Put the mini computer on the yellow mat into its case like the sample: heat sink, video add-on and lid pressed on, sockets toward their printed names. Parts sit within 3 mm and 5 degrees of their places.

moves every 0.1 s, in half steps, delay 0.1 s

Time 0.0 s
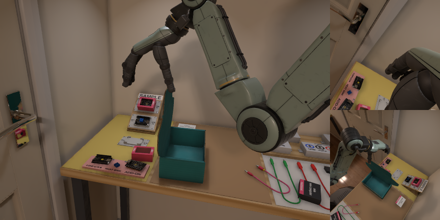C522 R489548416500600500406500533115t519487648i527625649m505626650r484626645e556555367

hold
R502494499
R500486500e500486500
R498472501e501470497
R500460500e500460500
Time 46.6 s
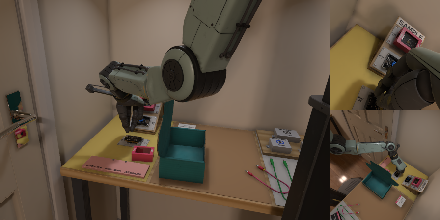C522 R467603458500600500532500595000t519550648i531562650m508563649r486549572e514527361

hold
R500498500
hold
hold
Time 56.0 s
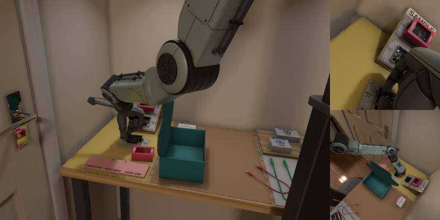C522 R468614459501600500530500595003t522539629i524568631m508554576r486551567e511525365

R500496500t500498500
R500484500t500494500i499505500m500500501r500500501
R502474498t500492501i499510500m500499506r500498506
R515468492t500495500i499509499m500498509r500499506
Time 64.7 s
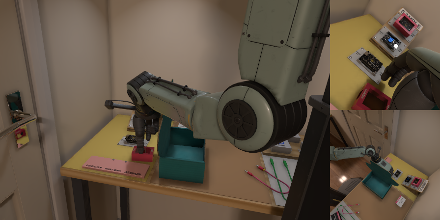C522 R484605432500600500507500600069t520513649i531602650m508600650r487548579e536534332

R500536500t500508499i500497499m500496499r500500499
R500522500t500501500i500499500m500499500r500500501
R500508500t500507500i500495500m500496500r500500499
Rt500497500i500499500m500501500r500500501
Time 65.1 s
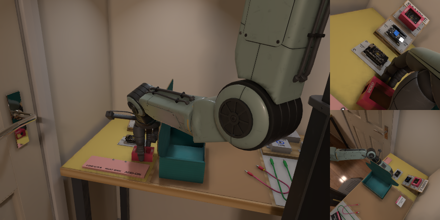C522 R484613432500600500507500600061t520518648i531598650m508596649r487548579e535534333

Rt500498500m500501500
Rt499500500i500499500m500498500
Rt500505500i500495500m500495500
Rt500505500
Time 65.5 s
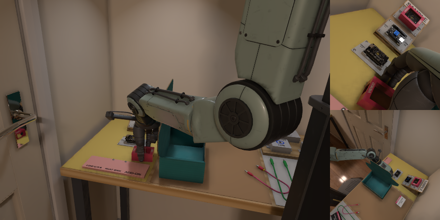C522 R484613432500600500507500600062t520516649i531597650m508597650r487548580e535534334

Rt500505500i500495500m500495500
Rt500504500i500496500m500495500
Ri500496500m500495500
Rt500499500i500496500m500501500
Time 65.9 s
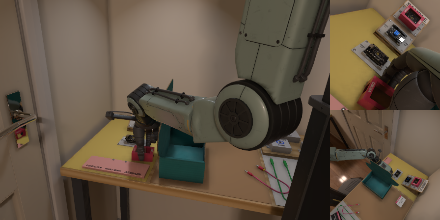C522 R484613432500600500507500600051t520521649i531591650m508591650r487548580e535534333

Rt501512498i500496499m500495498r500500498
Rt502525495i499490499m500489497r500500496
Rt503536490i498485497m499484495
R500496500t503533491r500500496
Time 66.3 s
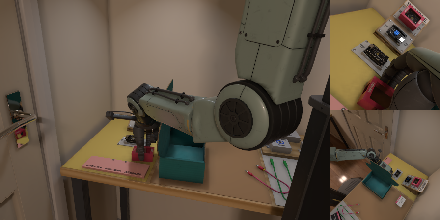C522 R484613432500600500507500600048t520522648i531589650m508589649r487548578e535534333

R500482500t503534491i498482496m499482495r500500497
R500466502500502500500i499482496r500500497
R495454511500504500500r500500497
R488454523500508500500
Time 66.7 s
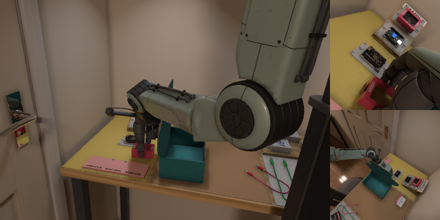C522 R484609432500600500508500600046t520524648i530589650m508589650r487548574e536534333

R475470553500512500500t502534491r500501497
R464488578500512498500
R461498588500512498500r500501497
R462502586500510500500
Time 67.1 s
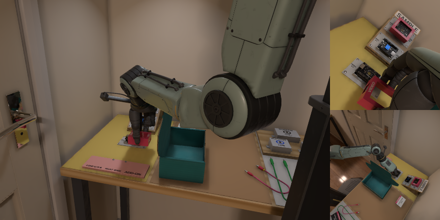C522 R480602443500600500516500599046t520523649i531589650m508589650r487549571e529533343

R472508561500506500500r500501498
R485512534502504500500
R495510513
Rr499502499
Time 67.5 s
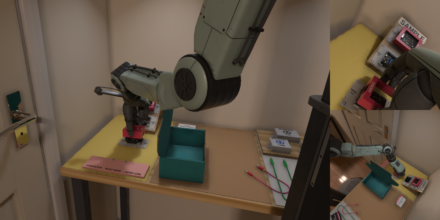C522 R473604457500600500521500598046t520523648i531589650m508589650r487550568e519529357

hold
hold
R500504498500498500500
R500512498
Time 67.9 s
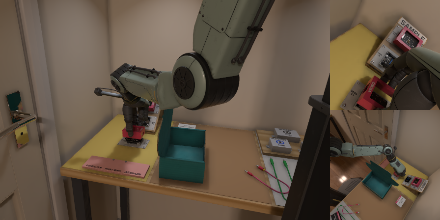C522 R473604457500600500521500598046t520523648i531589650m508589650r486552567e519529357

R502520498
R500522498500498502500
R500522500
R500520500500500500500
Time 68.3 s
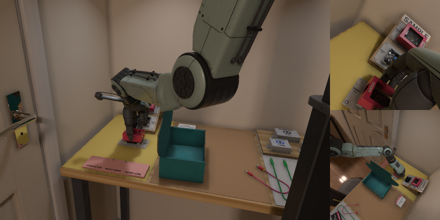C522 R473608457500600500520500598046t520523648i531589650m508589650r486552567e519529358

R500514500
R500508500
R500504500
hold
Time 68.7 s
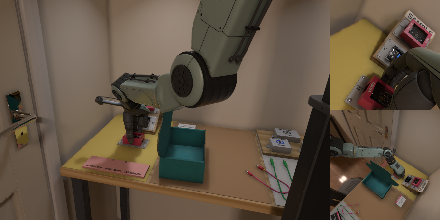C522 R473612457500600500520500598046t520523649i531589650m508589650r486552567e518528359

hold
R502506500
R502510498
R502514498
R504518498
